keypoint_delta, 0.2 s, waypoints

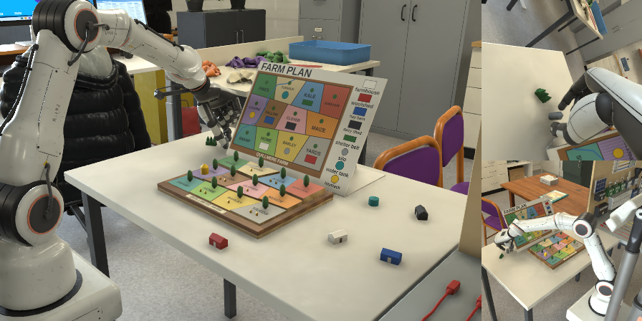R -52 452 1385, 35 93 -10, 27 1 96, 16, tips 21 40 177, 22 93 178, 9 62 105, -14 57 93, -30 56 84. Base. Camera 1284, 0 35 93, 100 1 0

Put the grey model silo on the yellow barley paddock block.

R500506499499500498500500507t500499500i499501500m500500500r500500501l500500501 B500500500
